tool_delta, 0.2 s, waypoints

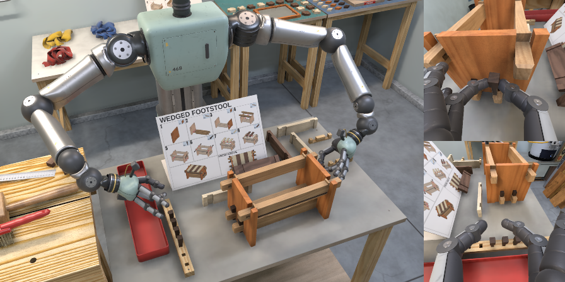R -199 950 866, 86 46 21, 29 -10 -95, 22, tips 0 -21 145, 23 101 131, 0 19 146, -23 102 129. L 383 1017 1029, -75 42 -51, -48 17 86, 10, tips 0 14 144, 23 -78 145, 0 -14 146, -23 -78 145. Base. Camera 1995, -2 65 76, 100 3 0

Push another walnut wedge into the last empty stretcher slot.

R500500500500500500501t500500500i500503497m500500500r500500500 L501503516501499500490t500473485i500500500m500543470r500501500 B500500500
